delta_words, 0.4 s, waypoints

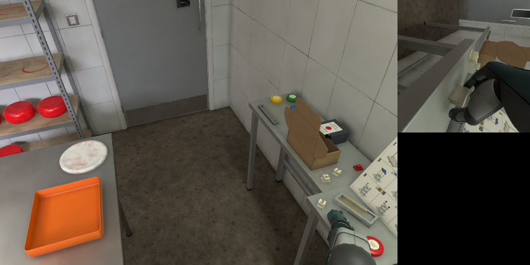R 530 1028 659, 76 61 22, -28 0 96, 23, tips 15 20 124, 15 73 125, 7 44 73. Base. Camera 1896, -4 63 78, 100 6 0

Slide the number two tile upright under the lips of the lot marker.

R left 5 up 2 near 2 tipnear 2 cw 4 tipleft 8t500500500i500500500m500500501 B500500500
